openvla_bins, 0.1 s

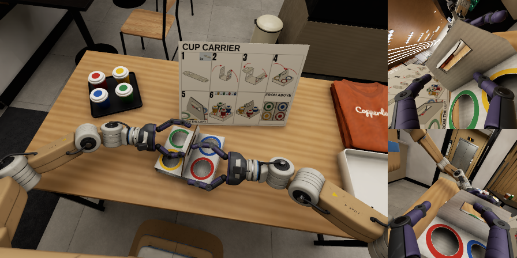R 1 103 585, -98 -7 17, 10 -98 16, 85, tips 0 -52 146, 0 50 147. L -27 37 652, 100 8 4, -9 95 29, 84, tips 0 50 146, 0 -51 147. Base. Camera 678, 3 -49 -87

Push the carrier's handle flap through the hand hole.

127 128 128 128 128 128 175 128 128 128 128 128 128 128 128 128 128 128 128 181 128 129 128 128 128 128 128 128 128
